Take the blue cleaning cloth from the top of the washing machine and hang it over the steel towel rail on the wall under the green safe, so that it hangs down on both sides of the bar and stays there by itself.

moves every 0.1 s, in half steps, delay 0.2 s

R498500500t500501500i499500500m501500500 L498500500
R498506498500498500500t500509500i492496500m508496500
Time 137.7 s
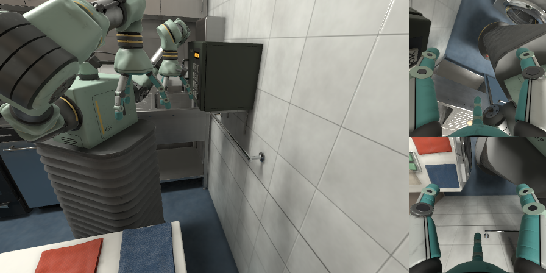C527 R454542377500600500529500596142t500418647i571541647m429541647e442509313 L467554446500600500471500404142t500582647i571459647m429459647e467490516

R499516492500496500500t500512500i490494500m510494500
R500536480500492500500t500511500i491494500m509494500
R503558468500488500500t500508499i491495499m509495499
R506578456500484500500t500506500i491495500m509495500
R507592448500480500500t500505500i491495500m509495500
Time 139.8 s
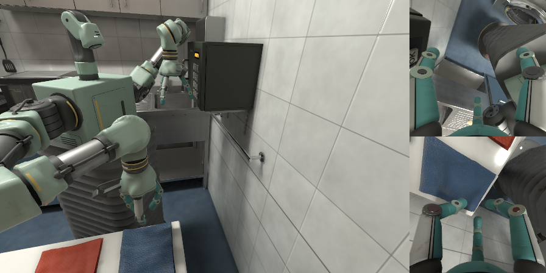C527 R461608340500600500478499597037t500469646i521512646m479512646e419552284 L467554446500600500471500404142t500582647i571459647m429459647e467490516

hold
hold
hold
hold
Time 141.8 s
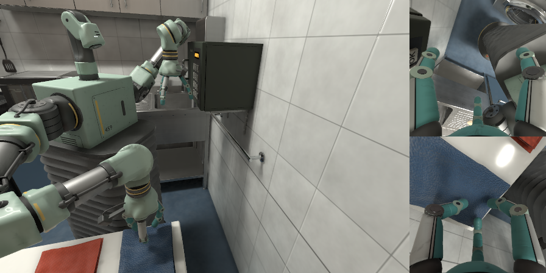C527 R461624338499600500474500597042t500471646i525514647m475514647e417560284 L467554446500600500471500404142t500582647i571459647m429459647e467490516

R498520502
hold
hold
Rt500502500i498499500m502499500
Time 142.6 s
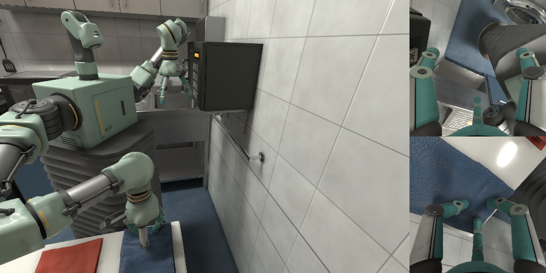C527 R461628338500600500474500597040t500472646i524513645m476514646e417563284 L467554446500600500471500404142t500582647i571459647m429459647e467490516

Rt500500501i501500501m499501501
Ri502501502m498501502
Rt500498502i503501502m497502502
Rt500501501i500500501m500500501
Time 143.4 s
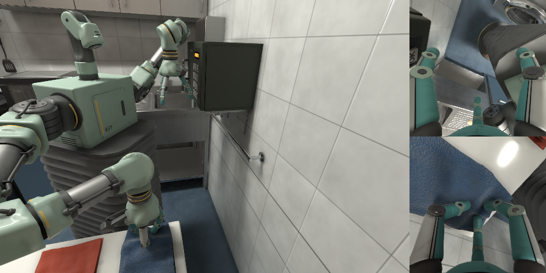C527 R462628338500600500474500597026t500477645i518510644m483510644e417563284 L467554446500600500471500404142t500582647i571459647m429459647e467490516

R496496502t500511496i484492491m515493492
R498484500t500511496
R498466502i484491490
R502446504500498498500t500512494i483491489m517492490
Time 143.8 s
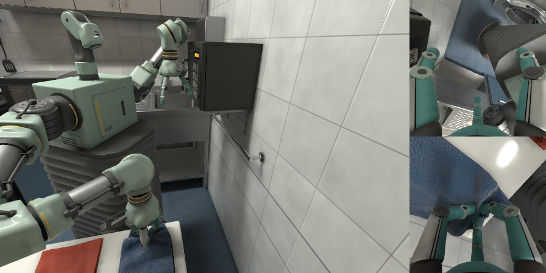C527 R461629338500600500474500597006t500488641i510505641m491504640e417563284 L467554446500600500471500404142t500582647i571459647m429459647e467490516

R505430513499492494500t500513493i482490488m517491489
R514420523499486488500e518450504
R522416538498478482500m518491488e529450509
R529416549498472478500e537452516
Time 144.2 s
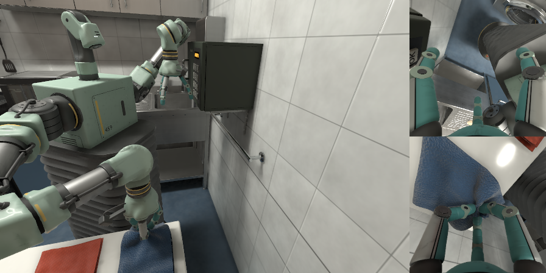C527 R462621338501600500473500596006t500488642i510505642m491504641e418559284 L467554446500600500471500404142t500582647i571459647m429459647e467490516

R534416558497466474500e542456518
R536418560497464472500i481490488e542458520
R538416562497464470500t500514493e542452524
R540418564497464470500m518491488
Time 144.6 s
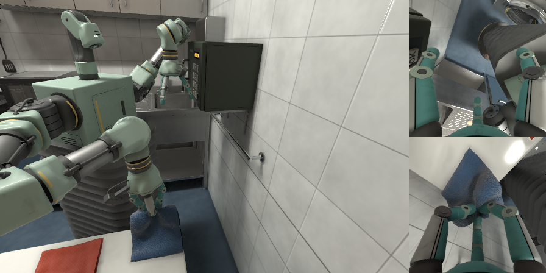C527 R467607345513599500460505591006t500488642i510505642m491504642e423551286 L467554446500600500471500404142t500582647i571459647m429459647e467490516

R541424568497464470500i481490487m519491488
R547432573497464470500t500514492
R554446580499464470500t500515492m520490487
R560458586499464470500
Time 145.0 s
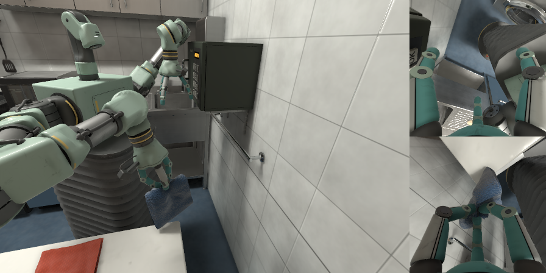C527 R474593356529596502443516581005t500489643i509505643m491504642e430543290 L467554446500600500471500404142t500582647i571459647m429459647e467490516

R565466593499462470500
R567470595497462470500i480489486
R569472597497464470500t500515491
R569474597497464470500
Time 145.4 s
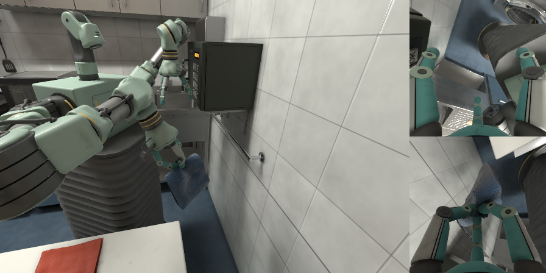C527 R483586368543590508432526569005t500489643i509505643m491504643e441539298 L467554446500600500471500404142t500582647i571459647m429459647e467490516

R569474597497464470500m521490486
R569474597497464470500e551500553
R569472597497464468500e547502553
R567472595499464470500e543506553
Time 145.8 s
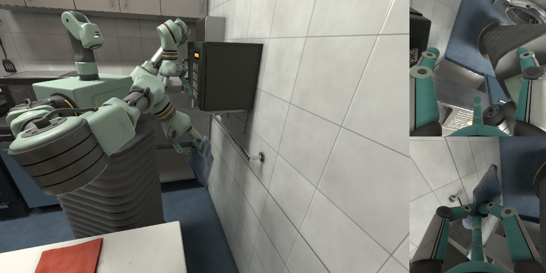C527 R497580387556581518424541551005t500489644i509505643m491504643e451539308 L467554446500600500471500404142t500582647i571459647m429459647e467490516

R561474589499466472500
R556478578499470474500
R542484561498476480500
R528490541499484486500
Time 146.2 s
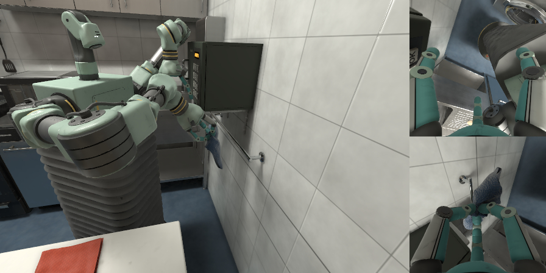C527 R507575401563572528423553536005t500489644i509505643m490504643e459539317 L467554446500600500471500404142t500582647i571459647m429459647e467490516

R514494522501490492500
hold
hold
hold
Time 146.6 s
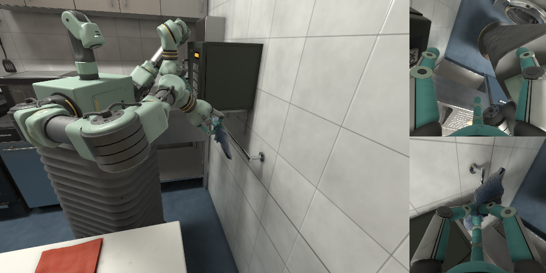C527 R515573412567565536426562525005t500489644i508505643m490503643e463541322 L467554446500600500471500404142t500582647i571459647m429459647e467490516

hold
hold
hold
R496502498
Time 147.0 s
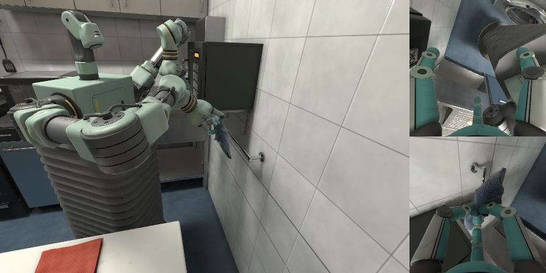C527 R515572412567564537426563525005t500489644i508505643m490503643e463541322 L467554446500600500471500404142t500582647i571459647m429459647e467490516

hold
hold
hold
hold
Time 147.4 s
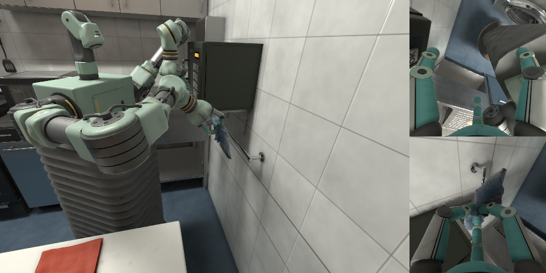C527 R515572412567564537426562525005t500489644i508505643m490503643e462542322 L467554446500600500471500404142t500582647i571459647m429459647e467490516

hold
hold
hold
hold
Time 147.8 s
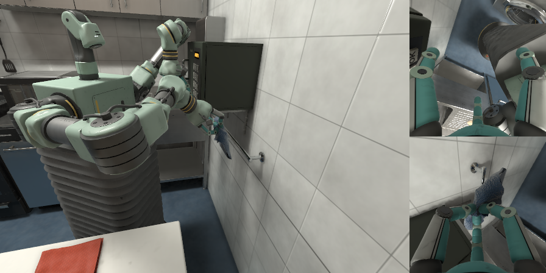C527 R515573412567564537426562525005t500489644i508505643m490503643e462542322 L467554446500600500471500404142t500582647i571459647m429459647e467490516

hold
R505500509
R514500518
R535500536
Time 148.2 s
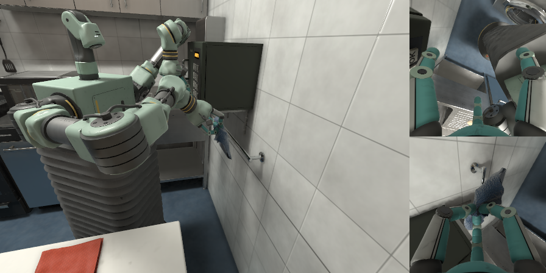C527 R515573412567564537426562525005t500489644i508505643m490503643e462542322 L467554446500600500471500404142t500582647i571459647m429459647e467490516

R551500549
R568500565
R575498574
R581500576
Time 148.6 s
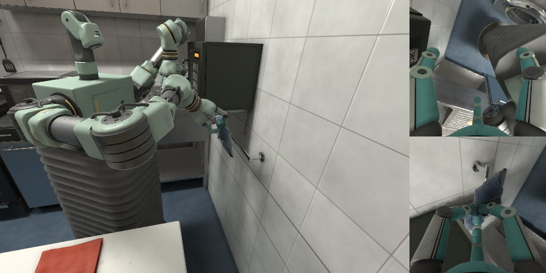C527 R519573415567565537426562525005t500489644i508505643m490503643e465542327 L467554446500600500471500404142t500582647i571459647m429459647e467490516

R581500576
R577502572
R574504568
R562514561
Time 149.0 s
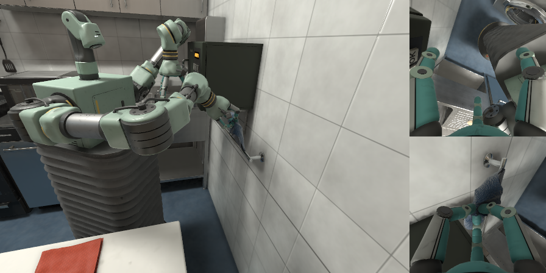C527 R534573429566565537426562524005t500489644i508505643m490503643e472543341 L467554446500600500471500404142t500582647i571459647m429459647e467490516

R551524555
R533542548
R520558540e508534545
R505574531
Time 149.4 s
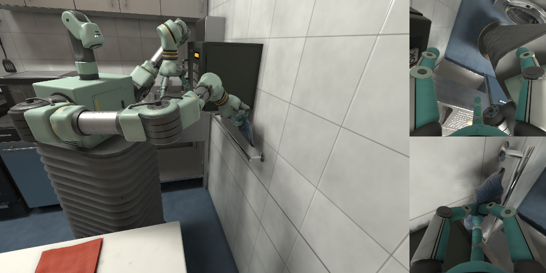C527 R545575440566565537426562524005t500489644i508505643m490503643e475546356 L467554446500600500471500404142t500582647i571459647m429459647e467490516

R496582522
R491586513
R487586507
R480580500
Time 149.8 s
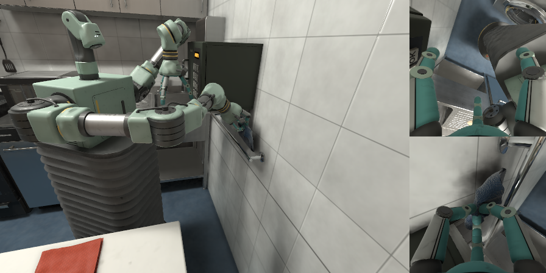C527 R548586446567565537426562525005t500489644i508505643m490503643e476552362 L467554446500600500471500404142t500582647i571459647m429459647e467490516

R470572497
R459558492
R453550491
R453544489
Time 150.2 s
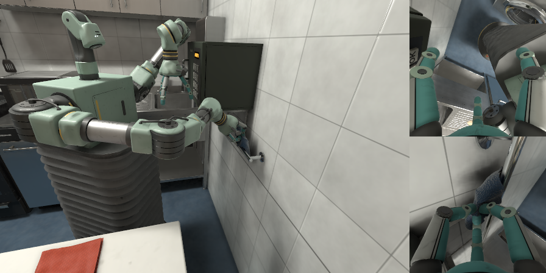C527 R545599447567564537426563525005t500489644i508505643m490503643e476562362 L467554446500600500471500404142t500582647i571459647m429459647e467490516

R457544490
R467542493
R475538493
R482532494
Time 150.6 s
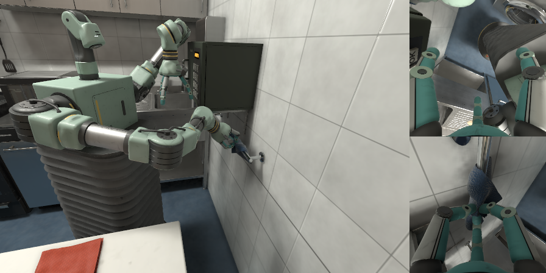C527 R538607446567564537426563525005t500489644i508505643m490503643e475567358 L467554446500600500471500404142t500582647i571459647m429459647e467490516

R488522497
hold
R496504500
hold
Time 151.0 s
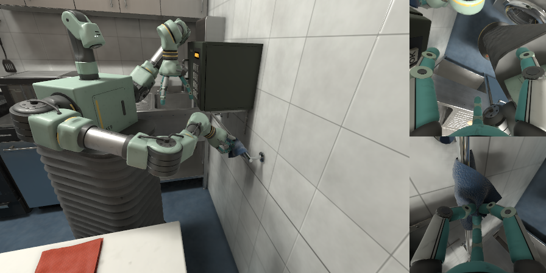C527 R535613445567564537426563525005t500489644i508505643m490503643e474571356 L467554446500600500471500404142t500582647i571459647m429459647e467490516

hold
hold
Rm521490486
Rt500503498i493496495m509497495
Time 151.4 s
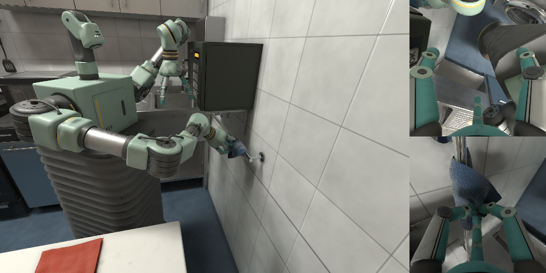C527 R535614445567564537426562525005t500489644i508505643m490503643e474572356 L467554446500600500471500404142t500582647i571459647m429459647e467490516

R496500498t500478503i517510503m484511503
Rt500461503i535520504m467522504
Rt500463502i538522503m463523503
Rt500477500i525514501m475515501
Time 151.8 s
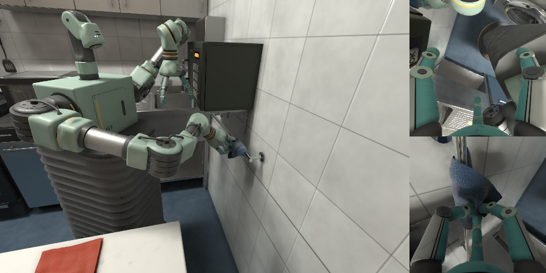C527 R535614445567564537426562525006t500488644i509505643m490503643e474572356 L467554446500600500471500404142t500582647i571459647m429459647e467490516

hold
Rt500498500i502501500m497502500
hold
R498498500
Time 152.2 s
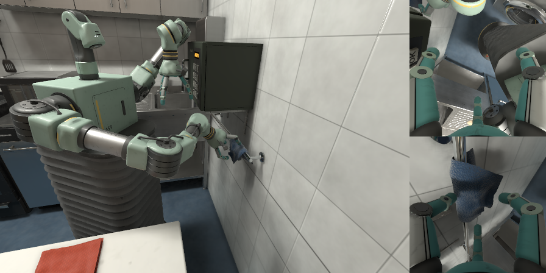C527 R534614445567564537426563525088t500448646i545526647m455526647e474572356 L467554446500600500471500404142t500582647i571459647m429459647e467490516

R496498500
R492494497
R486490495
R479484486e502480484
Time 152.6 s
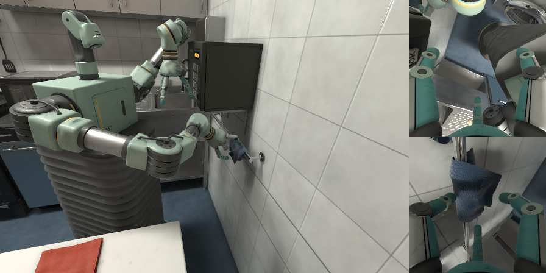C527 R534613445567564537426562525089t500448647i545526647m455526647e474572356 L467554446500600500471500404142t500582647i571459647m429459647e467490516

R470478477
R460472460
R451468445e492462439
R443470426e486454422
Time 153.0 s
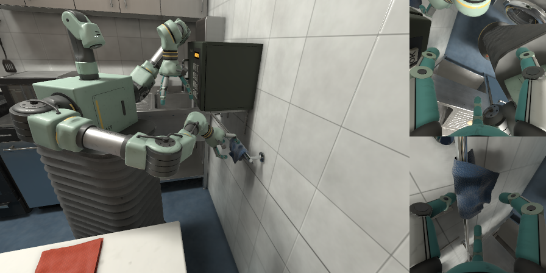C527 R532611443567564537426563525089t500448647i545526647m455526647e474569353 L467554446500600500471500404142t500582647i571459647m429459647e467490516

R438472415e480444416
R437474407e471448405
R437472407e465456406
R440474414e462468414
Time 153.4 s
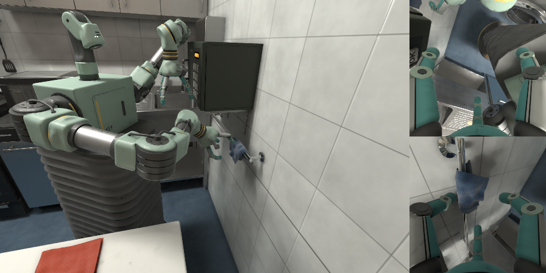C527 R523606432567564537426563525089t500448647i545526647m455526647e472562341 L467554446500600500471500404142t500582647i571459647m429459647e467490516

R448478422e463472426
R460486442e469482445
R472490459
R482494478
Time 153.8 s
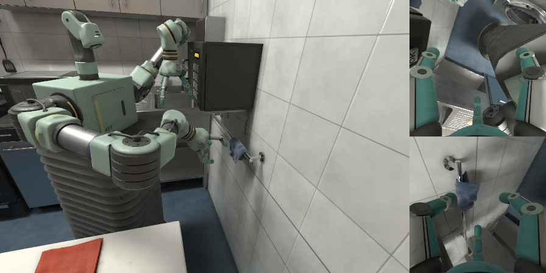C527 R513601417567564537426563525089t500448647i545526647m455526647e466556326 L467554446500600500471500404142t500582647i571459647m429459647e467490516

hold
hold
hold
hold
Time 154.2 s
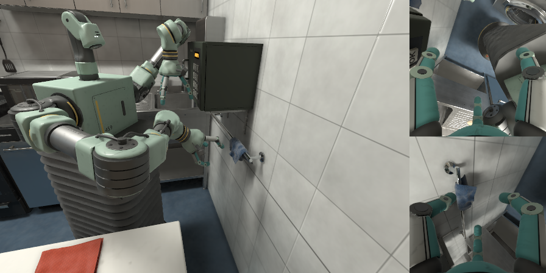C527 R510600412567564537426563525089t500448647i545526647m455526647e463554321 L467554446500600500471500404142t500582647i571459647m429459647e467490516

hold
hold
hold
hold
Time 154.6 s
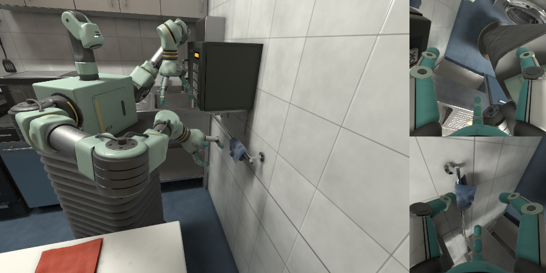C527 R510600412567564537426562525089t500448647i545526647m455526647e463554321 L467554446500600500471500404142t500582647i571459647m429459647e467490516

hold
hold
hold
hold
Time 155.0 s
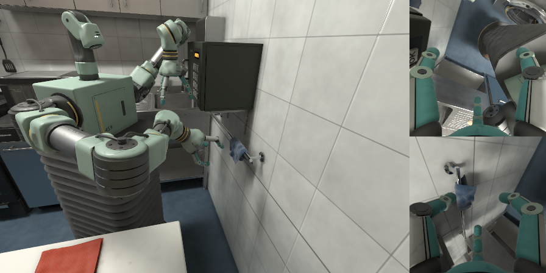C527 R510600412567564537426563525089t500448647i545526647m455526647e463554321 L467554446500600500471500404142t500582647i571459647m429459647e467490516

hold
hold
hold
hold
